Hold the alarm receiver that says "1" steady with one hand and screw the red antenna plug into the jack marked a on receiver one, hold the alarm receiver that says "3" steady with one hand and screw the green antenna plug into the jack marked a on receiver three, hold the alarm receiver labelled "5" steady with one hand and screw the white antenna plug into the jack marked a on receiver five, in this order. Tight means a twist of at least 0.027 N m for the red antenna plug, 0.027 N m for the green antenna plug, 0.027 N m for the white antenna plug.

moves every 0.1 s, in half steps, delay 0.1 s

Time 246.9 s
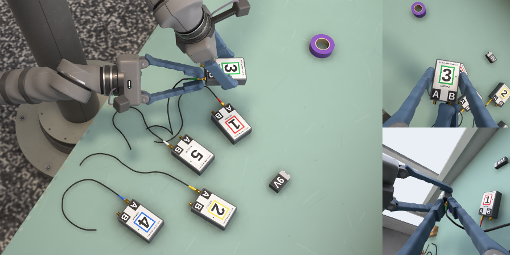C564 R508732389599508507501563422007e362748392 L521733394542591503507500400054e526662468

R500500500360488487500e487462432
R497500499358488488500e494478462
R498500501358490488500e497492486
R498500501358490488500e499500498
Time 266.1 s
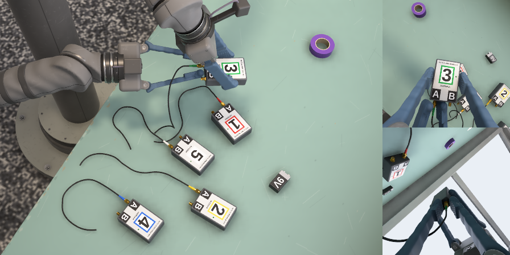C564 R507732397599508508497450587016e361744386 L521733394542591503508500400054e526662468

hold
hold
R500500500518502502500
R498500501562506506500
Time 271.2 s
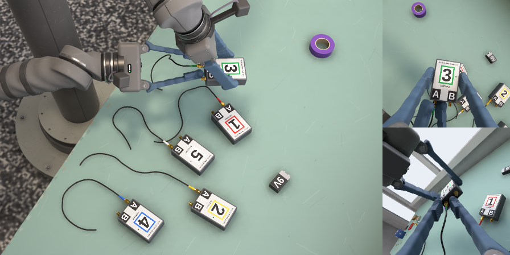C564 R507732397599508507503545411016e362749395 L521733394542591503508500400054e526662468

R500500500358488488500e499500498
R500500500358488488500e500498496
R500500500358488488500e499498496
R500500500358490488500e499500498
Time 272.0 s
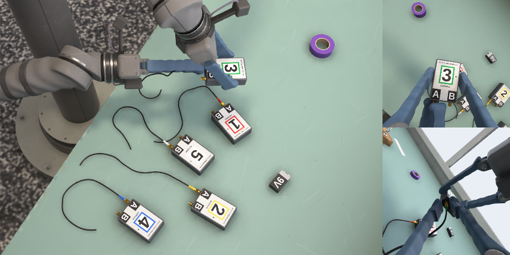C564 R507732397599508508510408461016e362749394 L521733394542591503508500400054e526662468

R500500500358490488500e500500500
R500500500358490488500e498494490
R500500500358490488500e496482463
R500500500361488489500e496468439
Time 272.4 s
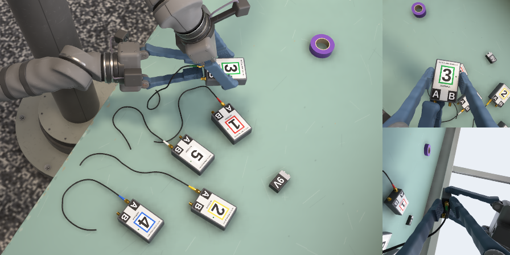C564 R507732397599507507503411545016e362748393 L521733394542591503508500400054e526662468

R500500500396492493500e496470446
R500500500443494496500e498482467
Re499492487
hold
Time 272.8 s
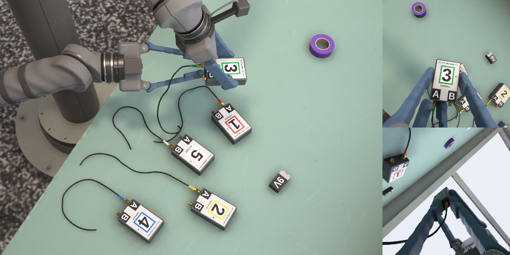C564 R507732397599508508497450586016e361744385 L521733394542591503508500400054e526662468

hold
hold
R500500500502500499491
hold
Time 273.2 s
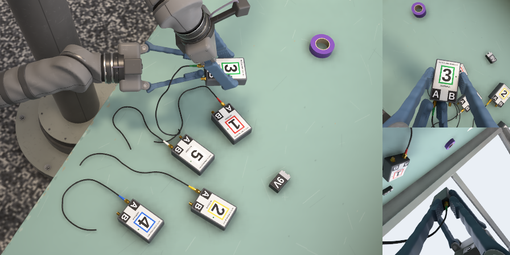C564 R507732397599508508497450587016e361744385 L521733394542591503508500400054e526662468

hold
hold
hold
hold
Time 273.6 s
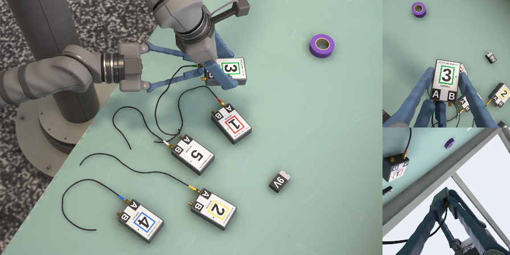C564 R507732397599507508497450586007e361744385 L521733394542591503508500400054e526662468

R500500500509502501500
R498500501547504505500
R498500501589508509500
R500500500618510510500
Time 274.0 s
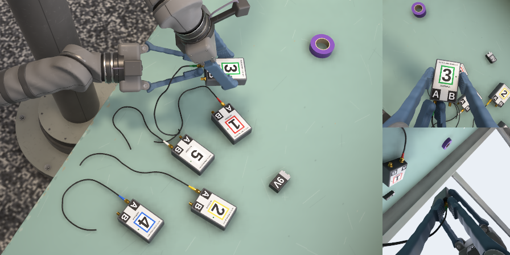C564 R507732397599508508500431572007e361746389 L521733394542591503508500400054e526662468

R500500500628510511500
R500500500630510510500
R500500500630510510500
R500500500628512511500
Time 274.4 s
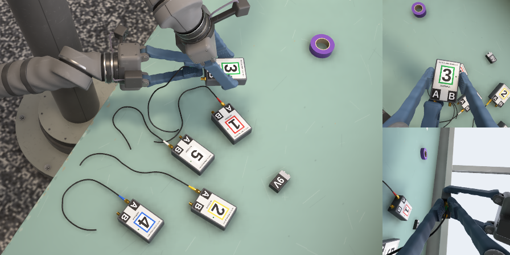C564 R507732397599508508508400501007e364752404 L521733394542591503508500400054e526662468

R500500500628512511500
R500500500628512511500
R500500500630512510500
R500500500630512510500
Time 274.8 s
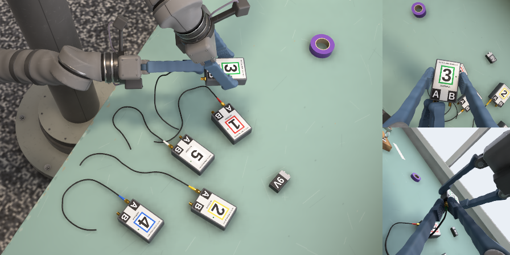C564 R507732397599508508511430429007e371756423 L521733394542591503508500400054e526662468

R500500500628512511500
R500500500628510511500e533494564
R500502500628510511500e517496532
R500502500628512511500e504498511
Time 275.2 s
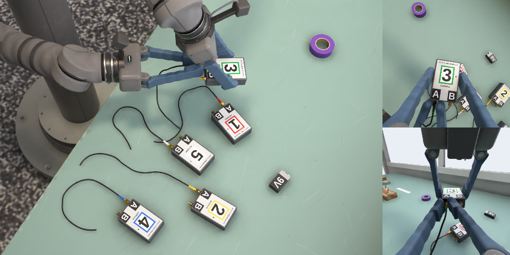C564 R507732397599508508509492401007e377755435 L521733394542591503508500400054e526662468

R498500501624512510500e500500504
R498500501602510508500e495502498
R500500500575506505500e498500501
R500500500542502503500
